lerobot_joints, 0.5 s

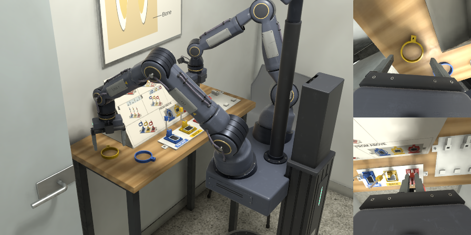R joints -28 29 -10 103 -17 57 30, 433 -103 982, 0 0 -100, -1 -100 0, 13. L joints 9 37 -6 84 -19 55 -37, 521 338 911, 0 0 -100, -55 -83 0, 100. Torso joints 522. Base. Camera -602 1306 1868, 55 -68 -50, -78 -63 0
{"right_j1.pos": -28.3, "right_j2.pos": 28.8, "right_j3.pos": -10.4, "right_j4.pos": 102.8, "right_j5.pos": -16.9, "right_j6.pos": 56.6, "right_j7.pos": 29.7, "right_grip.pos": 12, "left_j1.pos": 9.0, "left_j2.pos": 37.4, "left_j3.pos": -6.4, "left_j4.pos": 84.1, "left_j5.pos": -18.8, "left_j6.pos": 55.0, "left_j7.pos": -37.2, "left_grip.pos": 91, "t1.pos": 521.5, "forward.pos": 0.0, "left.pos": 0.0, "turn_left.pos": 0.0}

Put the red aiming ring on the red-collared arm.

{"right_j1.pos": -28.2, "right_j2.pos": 28.9, "right_j3.pos": -10.4, "right_j4.pos": 103.0, "right_j5.pos": -16.9, "right_j6.pos": 56.0, "right_j7.pos": 29.8, "right_grip.pos": 25, "left_j1.pos": 9.1, "left_j2.pos": 37.7, "left_j3.pos": -6.4, "left_j4.pos": 84.1, "left_j5.pos": -18.7, "left_j6.pos": 54.9, "left_j7.pos": -37.3, "left_grip.pos": 79, "t1.pos": 521.5, "forward.pos": 0.2, "left.pos": -0.1, "turn_left.pos": 0.0}
